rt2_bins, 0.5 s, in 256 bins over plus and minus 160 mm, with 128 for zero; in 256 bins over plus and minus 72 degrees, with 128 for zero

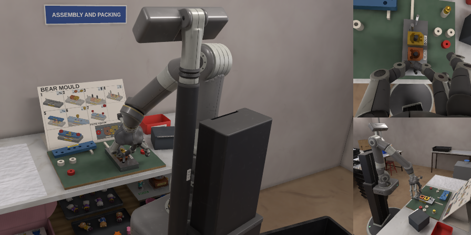R 488 -40 82, 45 -15 -88, -21 -98 6, 5, tips 0 -16 175, 30 94 176, 0 12 177, -30 95 176. Base. Camera -639 729 812, 67 -63 -38, -66 -75 6

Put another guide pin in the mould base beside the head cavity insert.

0 129 130 124 128 128 128 255 128 128 128 128 128 128 128 128 128 128 128 128 128 128 128
